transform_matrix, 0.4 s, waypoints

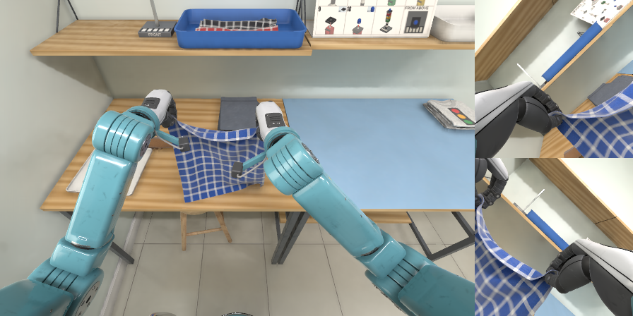R 524 -59 1107, 60 3 -80, 80 5 60, 0, tips 16 41 122, 20 54 124, 4 53 123. L 559 171 1107, 51 2 -86, -86 -2 -52, 0, tips 15 -43 123, 21 -54 125, 4 -53 124. Base. Head 0 49. Camera 118 0 1454, 66 0 -75, 0 -100 0
right matrix: -0.055 0.796 0.603 0.524 0.998 0.045 0.031 -0.059 -0.003 0.604 -0.797 1.107; gripper: 0.000; thumb: 0.016 0.041 0.122; index: 0.020 0.054 0.124; middle: 0.004 0.053 0.123
left matrix: 0.026 -0.857 0.515 0.559 -1.000 -0.019 0.019 0.171 -0.006 -0.515 -0.857 1.107; gripper: 0.000; thumb: 0.015 -0.043 0.123; index: 0.021 -0.054 0.125; middle: 0.004 -0.053 0.124
base: 0.000 0.000 0.000
head: 0.001 0.849

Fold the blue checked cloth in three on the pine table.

right matrix: -0.051 0.800 0.598 0.540 0.999 0.043 0.029 -0.086 -0.003 0.599 -0.801 1.135; thumb: 0.016 0.050 0.119; index: 0.020 0.048 0.121; middle: 0.004 0.052 0.123
left matrix: 0.026 -0.858 0.514 0.557 -1.000 -0.019 0.019 0.147 -0.006 -0.514 -0.858 1.136; thumb: 0.017 -0.052 0.119; index: 0.021 -0.046 0.122; middle: 0.004 -0.052 0.123
base: 0.001 0.000 0.000
head: 0.001 0.847
